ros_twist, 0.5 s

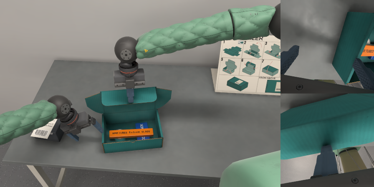R 691 111 234, -20 2 -98, -10 -99 0, 0. L 680 303 68, -3 -37 -93, -10 -92 37, 110. Base. Camera 69 196 933, 67 -13 -73, -21 -98 -1

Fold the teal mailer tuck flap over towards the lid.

right_twist: {linear: {x: 0.046, y: -0.005, z: -0.067}, angular: {x: -0.04, y: -0.36, z: 0.00}}
right_gripper: {position: 0.000}
left_twist: {linear: {x: 0.001, y: 0.000, z: -0.001}, angular: {x: 0.00, y: 0.00, z: 0.00}}
left_gripper: {position: 0.110}
cmd_vel: {linear: {x: 0.000, y: 0.000}, angular: {z: 0.000}}
